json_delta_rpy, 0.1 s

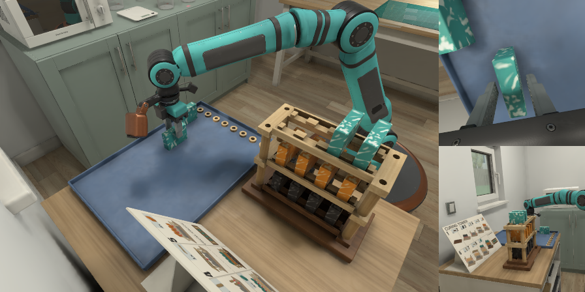R 796 -449 864, 0 0 -100, -5 100 0, 42. Camera 1153 128 1436, -50 -51 -70, -71 71 -1

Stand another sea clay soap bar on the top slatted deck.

{"arm": {"position": {"x": 0.1, "y": 0.1, "z": -0.5}}}
